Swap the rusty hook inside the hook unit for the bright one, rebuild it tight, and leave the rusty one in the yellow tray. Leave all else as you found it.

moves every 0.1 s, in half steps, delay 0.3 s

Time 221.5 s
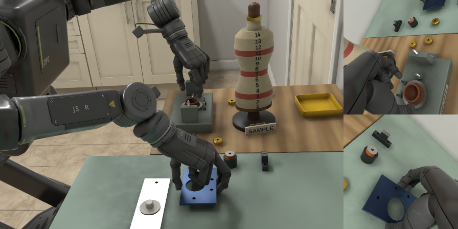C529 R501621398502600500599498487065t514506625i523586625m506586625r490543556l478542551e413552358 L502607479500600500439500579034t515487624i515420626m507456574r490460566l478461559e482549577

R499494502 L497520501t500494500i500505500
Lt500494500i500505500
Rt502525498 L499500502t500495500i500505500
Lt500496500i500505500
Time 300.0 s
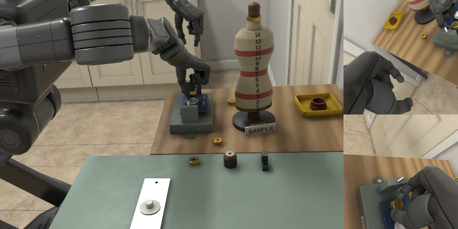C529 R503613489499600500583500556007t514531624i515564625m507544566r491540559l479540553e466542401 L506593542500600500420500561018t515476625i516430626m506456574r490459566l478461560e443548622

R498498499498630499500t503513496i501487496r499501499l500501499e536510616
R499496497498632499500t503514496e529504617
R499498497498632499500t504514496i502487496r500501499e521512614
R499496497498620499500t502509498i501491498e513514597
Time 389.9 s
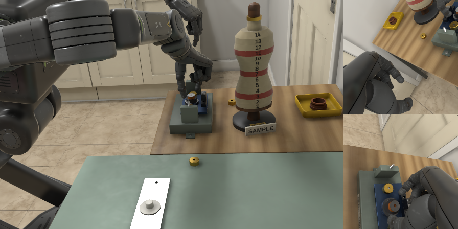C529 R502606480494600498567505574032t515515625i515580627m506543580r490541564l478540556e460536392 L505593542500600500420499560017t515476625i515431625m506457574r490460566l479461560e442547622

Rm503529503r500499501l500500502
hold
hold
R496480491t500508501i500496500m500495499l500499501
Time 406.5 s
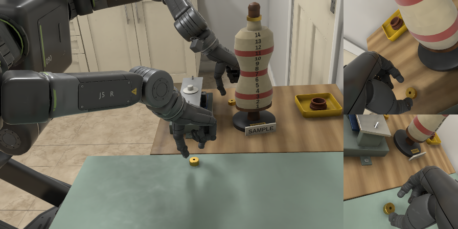C529 R500616425500600500579500561018t515523625i515569625m507544574r490540566l479539560e424545361 L531616492499600500401499512018t515476625i516430625m506456574r490460566l479461560e486550570

hold
R496514500 L499514502
R493530496 L499528502501500498500
R493538496 L498538503
R497532498t500504500i499497500e508506503 L499530502t500496500i499502500e501512494
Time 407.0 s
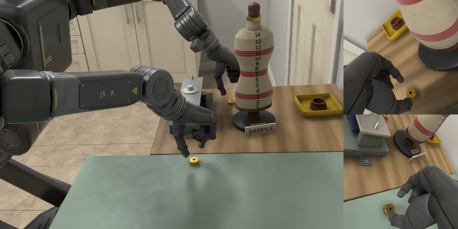C529 R500616425500600500579500561018t515523625i515569625m507544574r490540567l478539560e424545361 L532616492500600500401500512018t515476625i516430625m506456574r490460566l479461560e486551571

R499520502t500507500i500495500 L498520503t500494500i500505500
Ri500495500 L499508502t500494500
Rt500506500i500494500 Lt500494500i500505500
R496500502t500506500i500495500 Lt500495500i500505500
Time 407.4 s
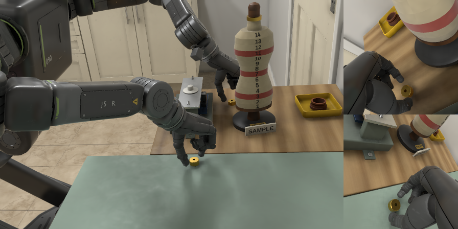C529 R500623424500600500579500561016t515525625i515568626m507544574r490540567l478539560e425547362 L532623493500600501401500512016t515474625i515431625m506456574r490460566l479461560e486553570

Rt500502499i500498499 Lt500500499i500503500
Rt501506498i501494498r500500499l500500499 Lt500496498i500505498r500500499l500500499
Rt501510497i501490497m500500497r500500497l501500498 Lt501491497i501509497m500500497r500500497l500500498
R499500502t502513496i502488496l501501497 Lt501487496i501511496l501500497
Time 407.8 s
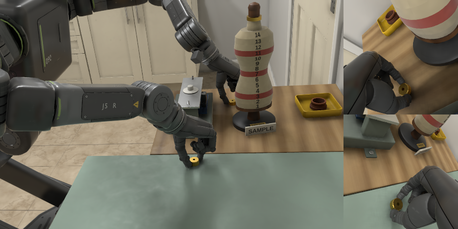C529 R500623424500600500579500561009t515530625i515564626m507544574r490540567l478539560e425547362 L532624493500600501401500512009t515469625i515435626m506456574r490460566l479461560e486554570

Ri502489497m500500497r500500497 Lm500500497r500500497
Rm500500497r500500497l501501497 Lt501488497m500500497r500500497l501499497
Rm500500497r500500497 Li502510497m500500497
R498492503t501512497m500500497r500500497l500500498 L499488502m500500497r499500497l500500498
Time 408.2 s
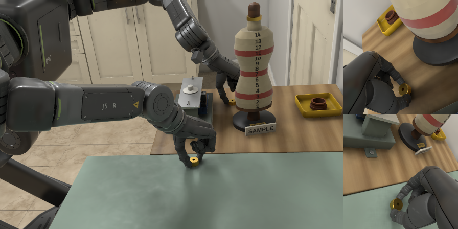C529 R500624424500600500579500561008t515530624i515562625m507544571r490540564l479539557e425547362 L532624493500600501401500512007t515469624i515436625m506456572r491460564l479461558e486554570

R498478503m500500497r500500497l500500498 L496474502m500500497r499500497l500500498
R498458518500494500500 L485450505
R499444539500484500500m500500497r500501497l500501498 L466430509498498499500m500500497r500499497l500499498
R498436564500472500500 L449412513498496499500e490450524
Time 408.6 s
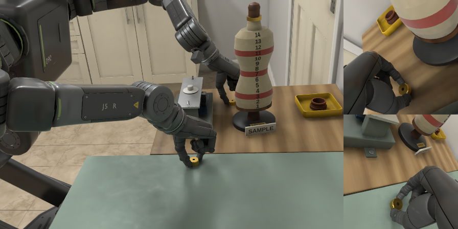C529 R500623424500600500579500561008t515531624i516563625m507544568r490540560l479540555e425547362 L532623492500600501401500512007t515468624i516436625m506456568r490460561l479461555e486553570

R499434582500466500500m500500497l500501498 L436406517500494500500m500500497r500499498l500499498e487442525
R500432592500462500500 L425408519500492500500e485444524
R500434594500460500500m500501498r499501499l500501499 L411426522502492501500e485456524
R500436592500460500500 L409454521501492503500m500499499r500499499l500499499e488470519
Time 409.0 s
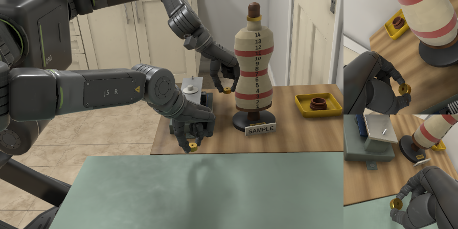C529 R500613432500600500572500570008t515531624i516563625m507544565r490541557l479541552e429543364 L525610494501600500401501511007t515468624i516436625m506456565r490459558l479460553e484545574

R500442587500464500500 L422486520501494503500e494490510
R499460574500468500500r500502499 L447506514499494502500e498500503
R499486563502474501500 L471508508
R498504541502484501500
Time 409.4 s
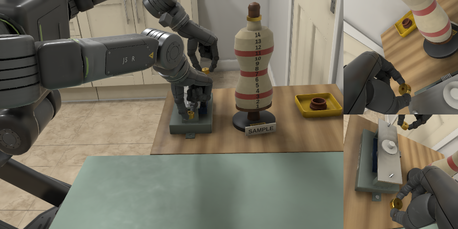C529 R500601449500600500552500586008t515531624i516563625m507545563r490542557l478542551e440538371 L510598497501600500400501506008t515468624i516436625m506456563r490458556l478459551e482538578

R499504521 L497498501502500501500
R499500506501498498500
R497498501
hold
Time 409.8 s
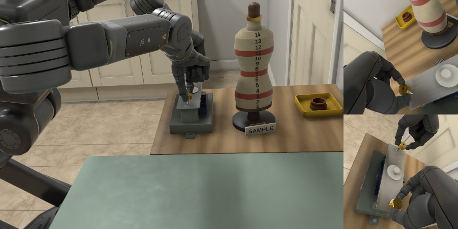C529 R500599460499600500538500592008t515531624i516563625m507545563r490543556l478542551e446538376 L505599499500600500400500504008t515468624i516436625m506455563r490458556l478458551e482539578

hold
hold
L498500499
hold
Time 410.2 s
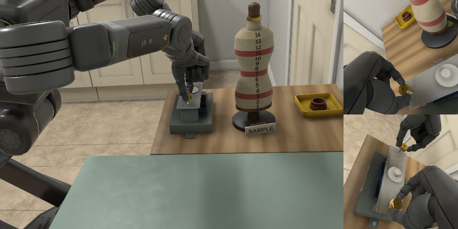C529 R500599460500600501538499593008t515531624i516563625m507545563r490543556l478542551e446538376 L505599499500600500400500504008t515468624i516436625m506455563r490458556l478458551e482539578

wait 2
R499500502 L496500502
R500502500497500501500 L495502504498500499500
R500506500e504494505 L496508502
R499510502 L499512502
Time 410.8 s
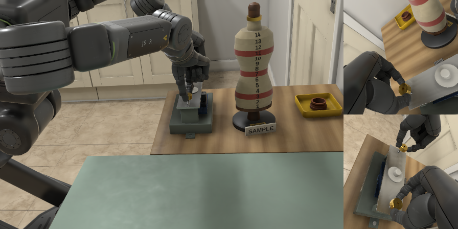C529 R500599460500600501538499593008t515531624i516563625m507545563r490543556l478542551e446538376 L505599498500600500400500504008t515468624i516436625m506455563r490458556l478458551e482539578

R499514502 L497514501
R499514502 L497514501
R500508500
hold
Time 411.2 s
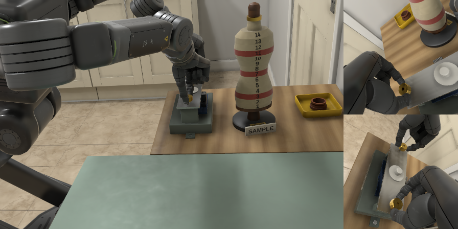C529 R500601460499600499538501593008t515531624i516563625m507545563r490543556l478542551e447538376 L504602499500600500400500504008t515468624i516436625m506455563r490458556l478458551e482540578

hold
L499500502
hold
R497498501500506500500t501514496i502486495 L499498502500504500500t501487496i502513496r500499500
R497498501500512500500 L499498502500512500500
R497498501500528500500i502485495e495470504 L499498502500528500500t501486496
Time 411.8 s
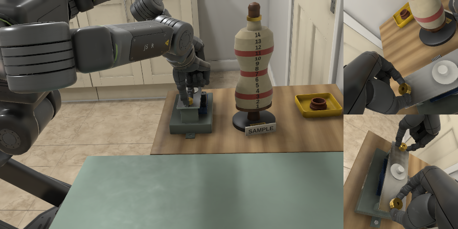C529 R500603460500600500538501593008t515531624i516563625m507545563r490543556l478542551e447539376 L504603499500600500400500504008t515468624i516436625m506455563r490458556l478458551e482541578

R499498502500548500500 L499498502500548500500i501513496
R497498501498562499500 L499498502500562500500e475502552
R497498501498572499500e501484506 L499498502500572500500
R497500501500578500500 L499498502498580499500
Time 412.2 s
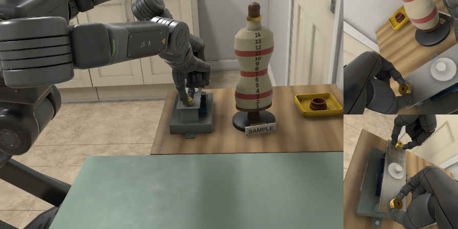C529 R500603460499600500552501585008t515531624i516563625m507545563r490543556l478542551e446534377 L504603499500600500402500520008t516468624i516436625m506455563r490457556l478458551e481542582

R500500500500586500500e523560500 L497500501498586499500e469498549
R500498500500588500500 L497498501500588500500
R500498500501588498500 L497498501500586500500
R500498500501584498500 L500498500498582499500t499487496i502514496
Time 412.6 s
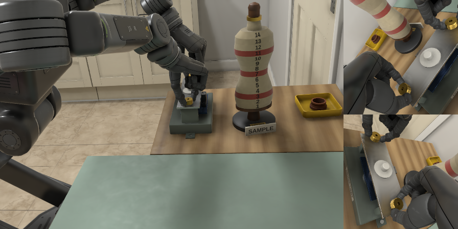C529 R500603460499600499586501551008t514531624i515563625m507545563r490543556l478542551e447533378 L504603499500600500423500564007t516468624i515436625m506455563r490457556l478458551e475542593

R499498502500584500500 L500498500498582499500
R499498502499584502500 L498498499498582499500e511556493
R500498500499582502500t502512497i501489497 L498498499500582500500t500490497i502511497e518578483
R500498500498564499500t501505499i500496499 L497498501499566502500t500496499i501504499
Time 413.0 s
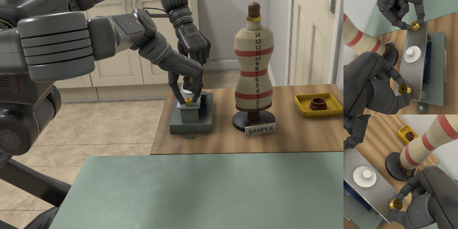C529 R500603460500600500600500498008t514530624i515562625m507545563r490543556l478542551e455538384 L504603499500600500467500594007t516468624i515436625m506455563r490457556l478458551e473543595

R497498501498540499500t501500500i500501500 L497498501500542500500t500501500i500499500
R497498501500514500500t501499500i500502500 L496498500500514500500t500501500i500499500
R497498501501490503500t501499500i500502500 L497498498501490498500t500502500i500499500
R498500499501458503500t501498500i500502500e478500467 L498498499501458498500t500502500i500498500
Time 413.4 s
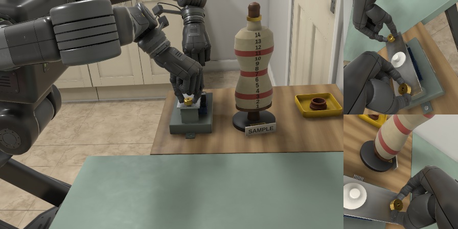C529 R500603460500600500590500457010t513529625i515562625m507545562r490543556l478542551e462537395 L504603499499600499509501600009t516468624i515434625m506455563r490457556l478458551e476554592

R498500499500430500500t501498500i500502500 L498498499501432498500
R497498498500414500500i500501500 L497498501500414500500i500499500
R497496498501412498500m500499502r500499501l500499501e445508433 L497496498498412499500t500502500m500501504r500501502l500501503e491484511
R497498498502410501500i500501500m500499505r500500503l500500503 L498496499498410499500t500502500i500501500m500501506r500500503
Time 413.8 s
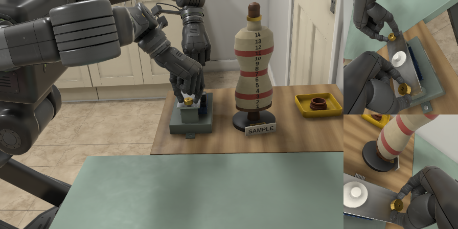C529 R500603460499600500597501477013t514527625i515565625m507545562r490543556l478542551e459537390 L504603499500600500488500599012t516471624i515432625m506455563r490457556l478458551e475551595

R498498499502410501500m500499506r500499505l500499504e453502454 L498498499500410500500m500500506r500501504
R500498500502410501500r500497505l501497504e462492467 L500498500500408500500m500500504l501502503
R500498500503410499500r500498505l501498505 L501498498500408500500t500501500m500499503r500503504l501502503
R498498499503414499500m499500502r500499504 L498498499498412499500m500500502l501501503
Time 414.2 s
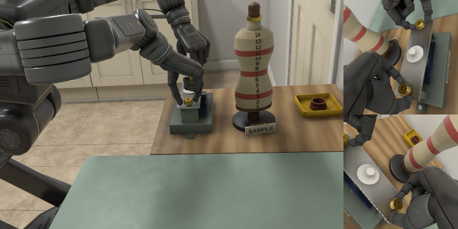C529 R500603460499600499594502534014t515526625i515567625m507544567r490543559l478541554e450538379 L504603499500600500436500577014t515473624i515432625m506456568r490458559l478459554e474549595

R500496500501418498500 L498496499498418499500m500500502r500502503
R499496502501416498500m500500502r500500502l500500502e506550494 L498498499500416500500m500500502r500500502l500500502
R499498502501412498500m500500502r500500502e518584502 L500498500502412501500m500500502
R497500501500406500500m500500502 L498500499502406501500m500500502r500499502l500500502e535492406
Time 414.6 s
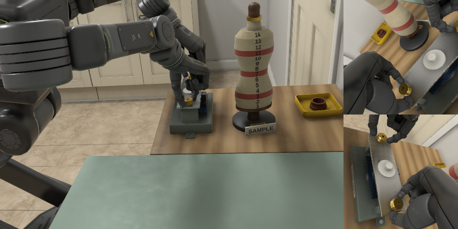C529 R500603460499600499561501579014t515526625i515567625m506544570r490541564l479539558e446539375 L504603499500600499405501530014t515473624i515433625m506456571r490461563l479461557e480549586

R497500501500396500500m500500502 L497500498502398501500m500500502e529464396
R496498502500388500500m500500502 L497498501500390500500m500500502e518426391
R496498502500384500500m500500502 L498498503502384501500e505402386
R497496501500390500500t501504500i500498500m500500502 L499496502500390500500t500497500i500502500e495414398
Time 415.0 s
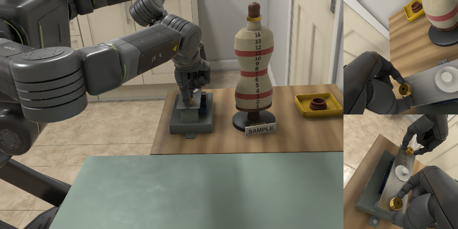C529 R500603459500600499507501600014t515526625i515567625m506544572r490541566l478539560e451551378 L504603498500600500404500472014t515473624i515433625m506456573r490460565l479461559e486547570

R499496502501418498500t501507500i500496500e546516562 L497496501501418498500t500495500i500505500e497446425
R499498502500452500500 L497496501501452498500e495474462
R499500502500488500500t500506500i499500500 L498498503500488500500t499496500i500505500e496486483
R497498501498514499500t500504499i500496499 L499496502499514502500t500498499i501503499e493478503
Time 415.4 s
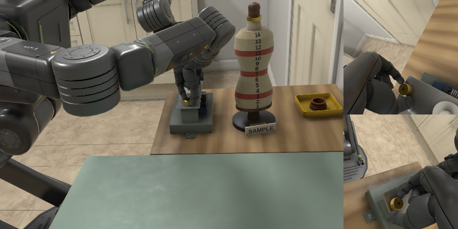C529 R500603460500600500442500581011t515529625i515566625m506543574r490541566l478539560e461554390 L504603498501600500444501417011t515471624i515434625m506456574r490460566l479461559e486531552

R497498501498552499500t500508497i501491497m500500498r500500498l501500498 L499498502499554502500t501492498i501508498m500500498r500500499l500500499
R496498502498588499500t501513495i503485495m500500497r500500497 L499498502500588500500t502486496i502513496m500500497r500500497l501500497
R499498502500610500500t502514495m500500497l501500497e442486431 L499498502500608500500t501486496i502514496
R499498502500614500500m500500497r500500497l501500497 L497498501500612500500t500485496i502514496m500500497r500500497
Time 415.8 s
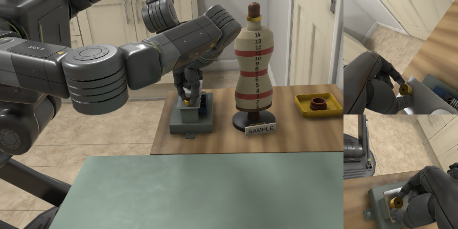C529 R500603460501600499446501584008t515531625i515565625m507543574r490541566l479539559e460555389 L504603499500600500439500421009t516470624i515436625m506456574r490460566l479461559e485528551

R499496502501606498500m500500497r500500497 L497498501498606499500m500500497r500500497l501500498
R499496502501600498500m500500497r500500497l501500498e458450465 L497498501498600499500m500500497l500500498
R499496502501594498500i501487497m500500497r500500497l500500498 L499498502500594500500m500500497r500500497l500500498
R499496502502590501500 L499498502500588500500m500500497r499500497l500500498
